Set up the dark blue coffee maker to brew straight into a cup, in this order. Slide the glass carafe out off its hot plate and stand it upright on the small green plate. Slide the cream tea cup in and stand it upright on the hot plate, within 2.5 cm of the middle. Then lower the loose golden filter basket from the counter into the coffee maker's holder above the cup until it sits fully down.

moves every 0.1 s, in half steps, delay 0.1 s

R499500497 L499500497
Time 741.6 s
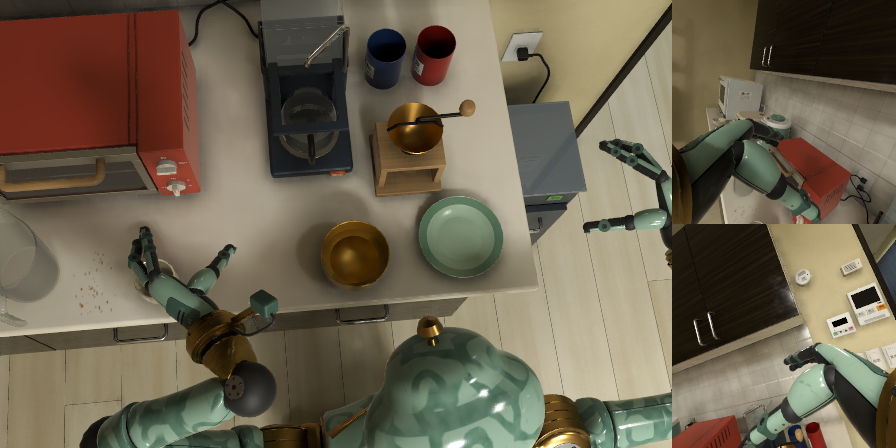C573 R587717333406522528518461590081t513490603i518589604m503590605e639763271 L464718315506549587598514486080t513510603i518411604m503411605e443733257

Lt500501500i500498500
Lt500507497i500492496m500495498
Lt500513493i500486493m500489494
Lt499517489i500482488m500482489
Lt499514489i500485489m500487490
Lt499509492i500490492m500491493
Lt499505495i500493493m500494494
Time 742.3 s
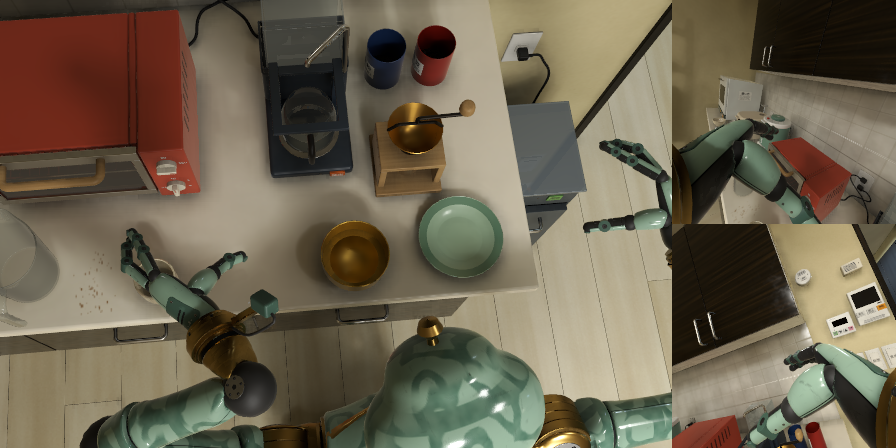C573 R587717333406522528518461590081t513490603i518589604m503590605e639763271 L464718315506549587598514486080t512526594i518396596m503395596e443733257

Lt501502498i500495495
Lt501501499i500496495m500497498
Li500497495
L497504501500502500500t500497503i500506503m500505504
L499518513502506501500t500496504
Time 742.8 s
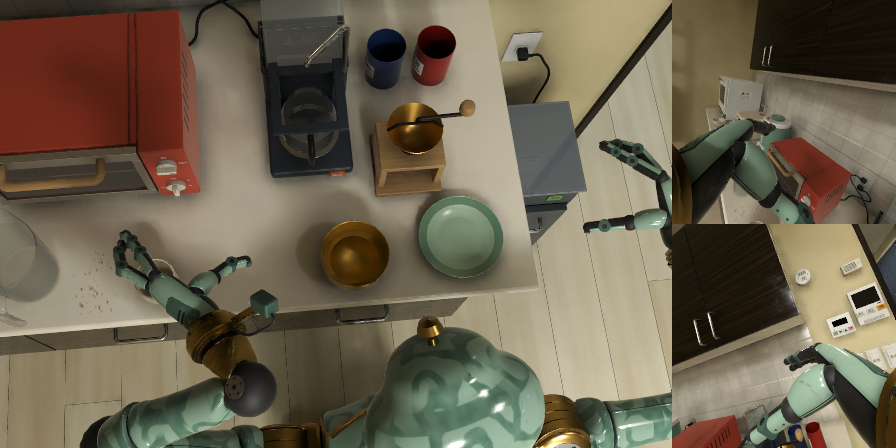C573 R587717333406522528518461590081t513490603i518589604m503590605e639763271 L464718315506549587598514486080t513531589i517390592m503389591e443733257

L501534529504514502500t500496504m500506504e482530518
L504552549506520502500t500497503m500505504
L504566564506526502500t500498502
L506572570506528502500t500498501
L508576570506526502500i500501500m501500500
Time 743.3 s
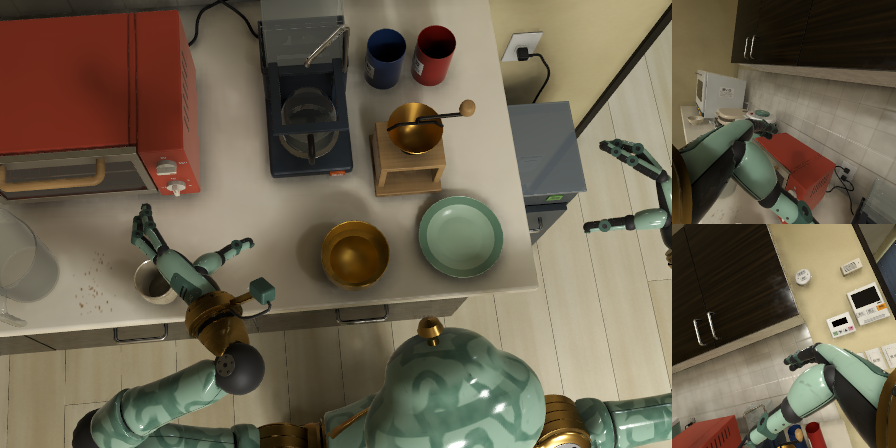C573 R587717333406522528518461590081t513490603i518589604m503590605e639762271 L465729326518546587595516472080t513526594i517397596m503397597e438743260

L511578567504524502500t500498501i500503502m500502501
L514580566502522501500i501500500m500499500
L514582564503518499500m499500500
L520582562501514498500i500499499m500499500
L526584556495504496500
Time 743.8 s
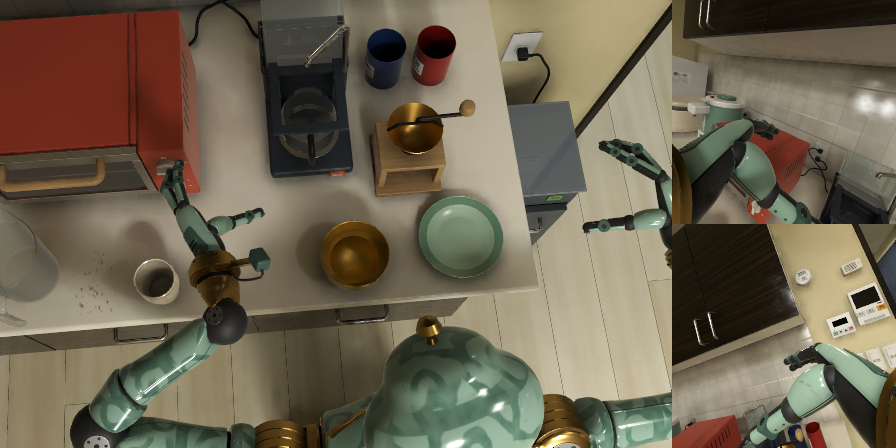C573 R587717333406522528518461590081t513490603i518589604m503590605e639763271 L470753347537543582586518452080t513523596i518398597m503397597e434754265

L531588550492494492500
L539588542489484491500
L546588536486476492500
L551588534488472493500
L553584533490470494500
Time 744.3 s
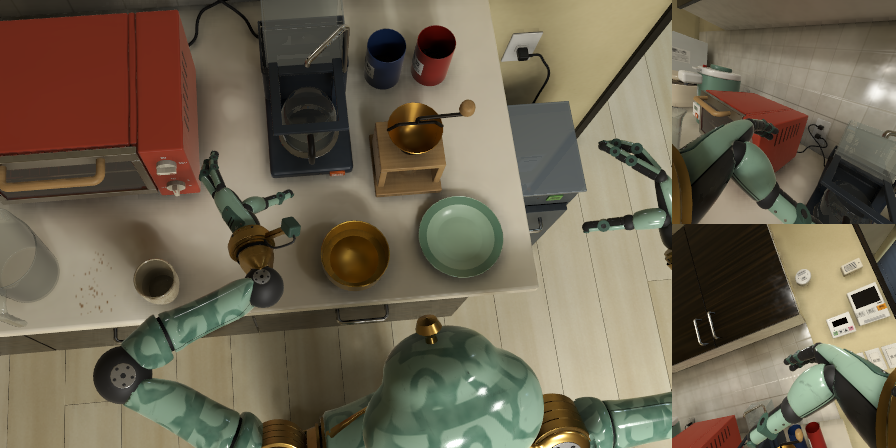C573 R587717333406522528518461590081t513490603i518589604m503590605e639763271 L479775359531548582591509460080t513523596i518398596m504397598e442750283

L550580531490470494500
L546572525492474492500
L536554517494480493500e563538548
L522536509495486496500
L507518503
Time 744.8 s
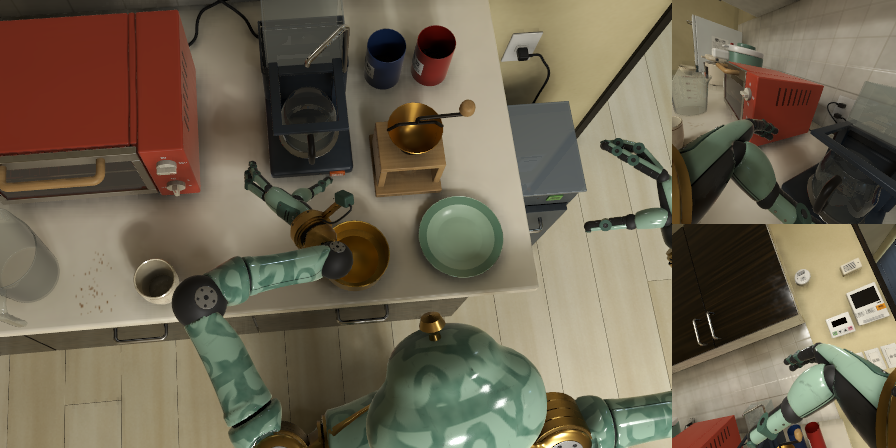C573 R588717333406522528518461590081t513490603i518589604m503590605e639763271 L492796368513554583599501484080t513523596i518398596m504397598e463757305

L501504498
hold
hold
hold
hold
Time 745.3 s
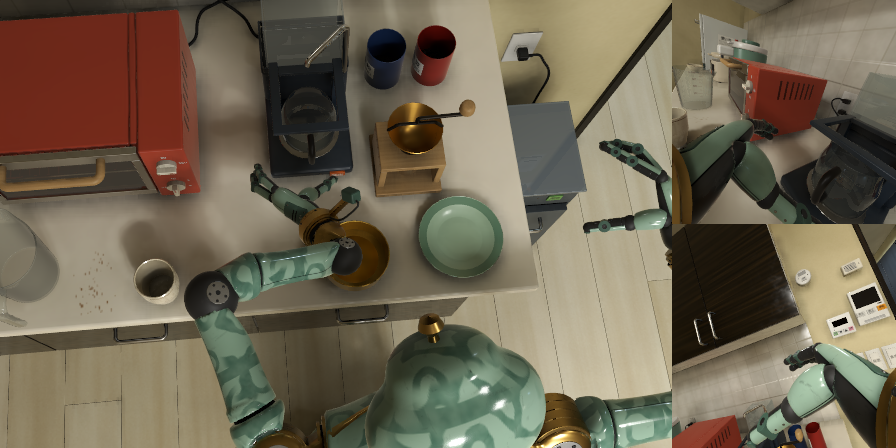C573 R587717333406522528518461590081t513490603i518589604m503590605e639763271 L493798369511554583599500487080t513523596i518398596m504397598e466758306

L497500497
L495498496
hold
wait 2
L499508513
L502516527
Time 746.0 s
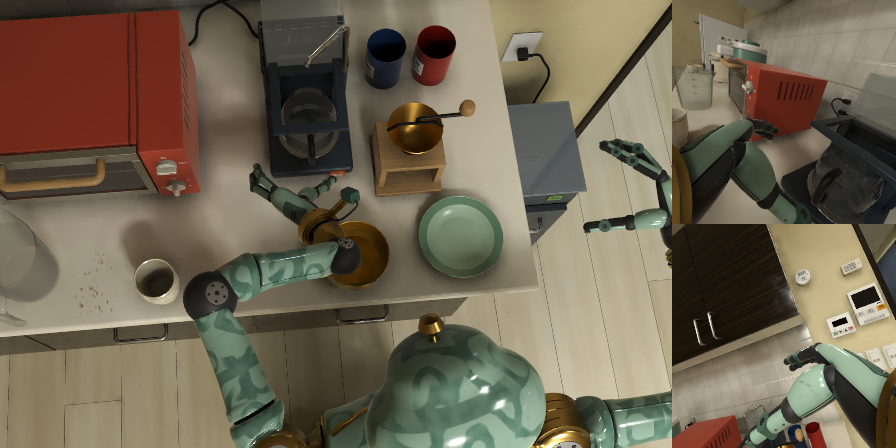C573 R587717333406522528518461590081t513490603i518589604m503590605e639763271 L493798369511554583599500487080t513523596i518398596m504397598e465758306

L504520536
L505520541
L505518541
L505516541
L504516543
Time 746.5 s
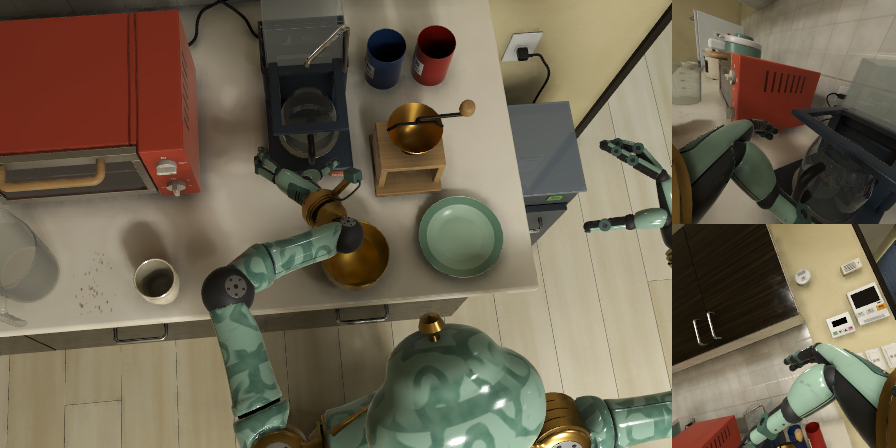C573 R588717333406522528518461590081t513490603i518589604m503590605e639763271 L494803379511555583599500487080t513523596i518398596m504397598e472762309

L504514543
L504512543
L504508543
L504506538
L503504529
